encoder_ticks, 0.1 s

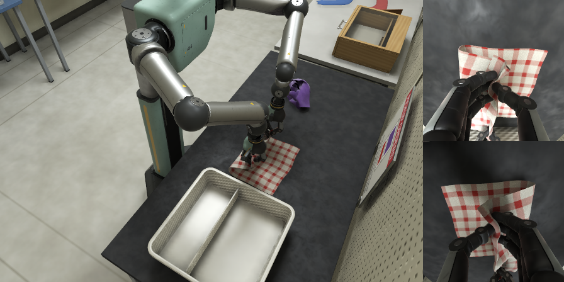R joints 89 34 -115 101 -58 -4 -24, 500 -140 92, 2 12 -99, -100 1 -2, 0, tips 0 -6 142, 23 6 144, 0 11 146, -23 6 144. L joints 92 17 -119 96 -55 -2 -12, 498 37 91, 3 -12 -99, 100 -1 3, 0, tips 0 6 143, 23 -3 144, 0 -12 147, -23 -3 144. Torso joints 826. Base. Camera 757 -920 1147, -33 56 -76, 86 52 0
3059,2432,743,3201,1383,1998,1780,0,0,-6,142,23,6,144,0,11,146,-23,6,144,3091,2240,695,3144,1426,2026,1908,0,0,6,143,23,-3,144,0,-12,147,-23,-3,144,826,0,0,2048

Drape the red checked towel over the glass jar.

3049,2425,740,3179,1393,1996,1766,0,0,-1,139,23,5,144,0,5,144,-23,5,144,3083,2236,691,3122,1434,2027,1893,1,0,-2,140,23,-2,144,0,-2,144,-23,-2,144,826,0,0,2048
